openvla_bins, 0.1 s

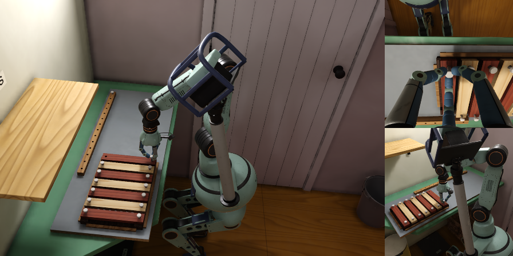R -181 123 1641, -3 78 63, -55 51 -66, 11, tips 0 -12 146, 12 7 146, -12 7 146. Base. Camera 1262, 6 -76 -65

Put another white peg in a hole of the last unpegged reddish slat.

128 131 130 128 128 128 0 128 128 128 128 128 128 128 128 128 128 128 128
